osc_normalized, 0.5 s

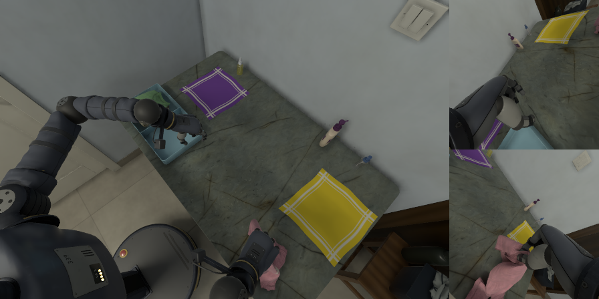R 490 -251 234, 15 -14 -98, 96 27 10, 0, tips 15 37 125, 17 52 126, 6 45 63, -10 43 56, -22 42 51. L 563 155 213, 0 0 -100, -89 46 0, 33, tips 15 -13 124, 15 -80 125, 7 -44 74, -10 -41 66, -21 -39 60. Base. Camera 422 -203 876, 27 34 -90, 76 -65 -2

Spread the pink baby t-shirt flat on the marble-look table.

[0.026, 0.179, 0.371, 0.042, -0.095, 0.204, 1.00, 0.000, 0.000, 0.000, 0.000, 0.000, 0.000, 0.000, 0.000, 0.000, 0.000, 0.000, 0.000, 0.000, 0.000, 0.000, 0.000, 0.000, 0.000, 0.000, 0.000, 0.000, 0.31, 0.000, 0.000, 0.000, 0.000, 0.000, 0.000, 0.000, 0.000, 0.000, 0.000, 0.000, 0.000, 0.000, 0.000, 0.000, 0.000, 0.000, 0.000]
